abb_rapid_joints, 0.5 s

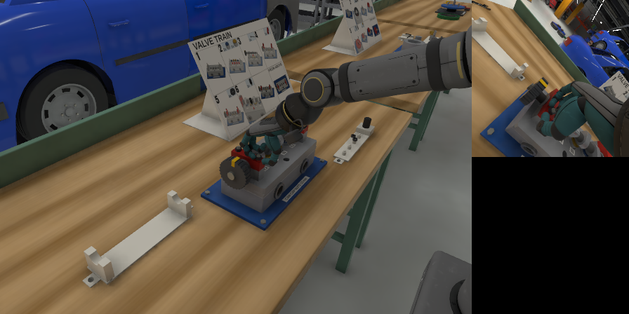R joints -34 11 -38 108 19 26 -16, 533 9 978, 0 0 -100, 100 1 0, 8, tips 17 25 90, 15 55 92, 6 36 63. Torso joints 505. Base. Camera 229 527 1388, 48 -68 -56, -81 -59 3
MoveAbsJ [-33.7,11.4,-38.0,108.3,18.9,26.5,-15.8], vmax, fine, tool0;
g_MoveTo 7.8;
Set_thumb [16.9,25.0,90.5];
Set_index [15.3,54.6,91.7];
Set_middle [5.6,36.3,62.5];
Set_torso [505.2];
Set_base [0.0,0.0,0.0];

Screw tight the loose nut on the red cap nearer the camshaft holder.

MoveAbsJ [-30.5,15.8,-36.6,103.3,22.9,28.3,-18.6], vmax, fine, tool0;
g_MoveTo 7.5;
Set_thumb [15.5,24.9,90.7];
Set_index [14.7,53.4,91.3];
Set_middle [5.6,36.4,61.8];
Set_base [0.0,-0.2,-0.1];
